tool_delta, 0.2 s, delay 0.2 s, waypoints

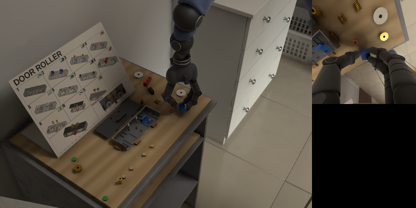R 94 954 1001, 4 100 -6, 95 -2 32, 23, tips 0 -23 176, 15 23 178, -15 22 177. Base. Camera 1023, 0 69 72, 100 0 0

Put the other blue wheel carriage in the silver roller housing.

R490467483500500499485t500506498i500493498m500496499 B500500500
